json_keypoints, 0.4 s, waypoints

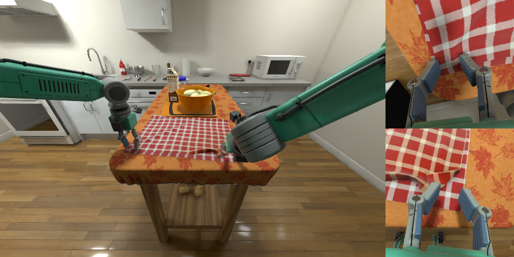R 485 -139 957, 70 -9 -71, -12 -99 0, 30. L 544 251 925, 0 0 -100, -10 -100 0, 31. Base. Head 0 32. Camera 133 1 1255, 85 0 -53, 0 -100 0
{"right": {"points": [401.1, -128.5, 1041.9, 487.9, -114.4, 956.5, 481.7, -164.2, 956.7]}, "left": {"points": [544.4, 251.0, 1045.5, 542.0, 225.8, 925.4, 547.0, 277.0, 925.5]}, "base": [0.0, 0.0, 0.000], "head": [0.001, 0.550]}

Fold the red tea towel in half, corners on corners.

{"right": {"points": [424.5, -135.2, 1081.7, 484.4, -112.6, 975.8, 477.1, -172.4, 976.0]}, "left": {"points": [544.3, 252.1, 1077.9, 541.2, 222.3, 957.8, 547.1, 282.4, 957.9]}, "base": [0.1, -0.2, 0.000], "head": [0.004, 0.550]}
